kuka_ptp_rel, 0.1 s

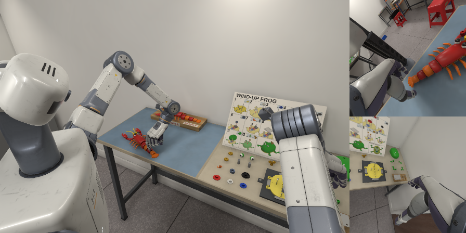R joints 93 31 -66 91 -118 94 -128, 633 -129 289, 0 0 -100, 100 0 0, 96, tips 15 -12 123, 21 106 124, 4 106 125, -13 107 122, -28 104 102. L joints -42 133 -5 95 -34 76 13, 358 468 54, 1 0 -100, 94 35 1, 34, tips 15 -14 125, 15 -82 126, 6 -44 74, -10 -40 66, -21 -39 60. Torso joints 602. Base. Camera 228 -386 685, 24 85 -48, 96 -29 -3

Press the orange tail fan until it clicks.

R: PTP_REL {A1 -0.03, A2 0.14, A3 0.05, A4 0.05, A5 0.05, A6 -0.05, A7 -0.06}
L: PTP_REL {A1 3.37, A2 0.55, A3 0.08, A4 4.85, A5 0.01, A6 -0.64, A7 3.56}
L: GRIP(68.1)
L: SET_thumb({thumb_x -0.1, thumb_y 3.1, thumb_z -0.7})
L: SET_index({index_x -0.2, index_y -3.2, index_z -1.2})
